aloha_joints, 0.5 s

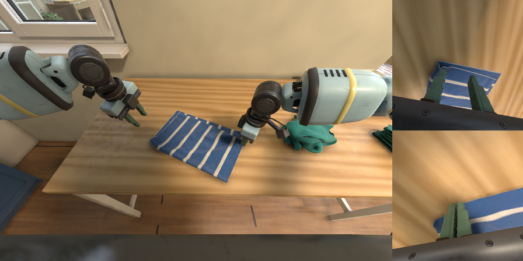R joints 134 39 -115 106 95 -70 7, 505 -188 826, 1 1 -100, -84 54 -1, 2. L joints 120 48 -83 104 88 -82 -54, 549 206 912, 17 -17 -97, 92 -33 22, 39. Torso joints 351. Base. Head 0 50. Camera 210 0 1247, 64 0 -77, 0 -100 0
[2.095, 0.839, -1.457, 1.821, 1.538, -1.431, -0.950, 0.35, 2.334, 0.673, -2.008, 1.843, 1.655, -1.228, 0.123, 0.02, 0.351, 0.000, 0.000, 0.000, 0.000, 0.874]

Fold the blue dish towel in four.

[2.095, 0.838, -1.457, 1.821, 1.538, -1.431, -0.950, 0.35, 2.305, 0.646, -1.939, 1.683, 1.835, -1.305, -0.039, 0.00, 0.351, 0.000, 0.000, 0.000, 0.000, 0.872]
